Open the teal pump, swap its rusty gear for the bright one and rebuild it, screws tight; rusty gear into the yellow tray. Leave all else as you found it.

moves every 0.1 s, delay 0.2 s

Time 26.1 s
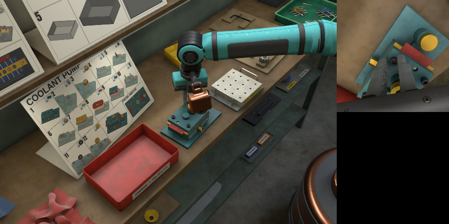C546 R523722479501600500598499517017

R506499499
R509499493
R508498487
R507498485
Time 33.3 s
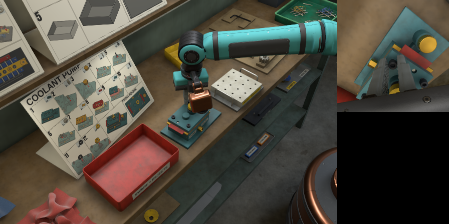C546 R523723479500600500598500517015

hold
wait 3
R501497500
R501496500
hold
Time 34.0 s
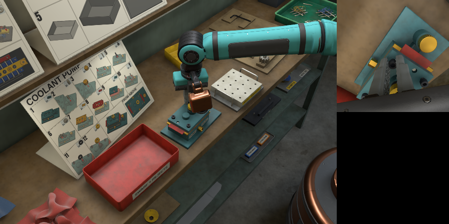C546 R523723478500600500598500517012

hold
hold
R501499501
R502500501500500500515
R502500501500500500509
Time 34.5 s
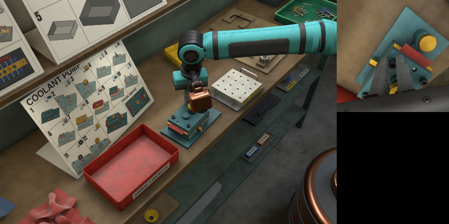C546 R523722478500600500598500517012

hold
R501499500
R501497500
R501489500500503500500
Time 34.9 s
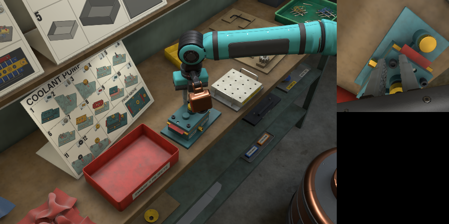C546 R523722478500600500598500517021

R501480500500508500500
R498474497500518501500
R495474493500529500500
R489481485500542500500
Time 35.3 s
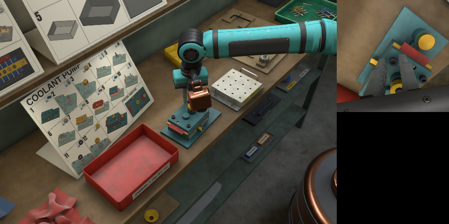C546 R523718478500600500599500511021

R484489478499551500500
R480496473500557500500
R479497471500559501500
R479500472500556501500
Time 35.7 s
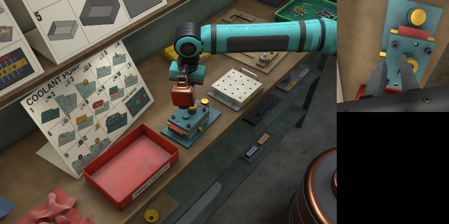C546 R519713472500600500592500460021

R481503474500550501500
R486509481499538500500
R491515488499525500500
R497511495500512501500
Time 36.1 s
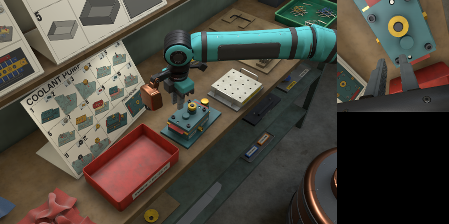C546 R511713463500600500546500411021

R500505498
hold
R501499500500500500500
hold
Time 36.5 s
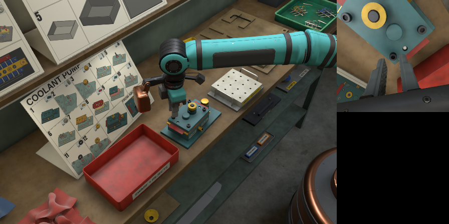C546 R509717460500600500532500405021

hold
R501501501
R501504501
R501507501
